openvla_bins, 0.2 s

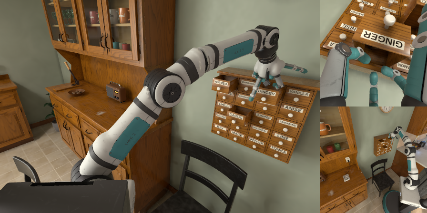R 492 -105 765, 52 54 66, -19 -68 71, 32, tips 0 -24 132, 113 -37 129, 14 20 133, -14 19 132, -113 -37 129. Camera 709, 0 -91 -42

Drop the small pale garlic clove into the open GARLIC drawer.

116 133 116 129 130 129 44 128 130 127 126 129 130 127 126 127 129 127 127 130 129 130
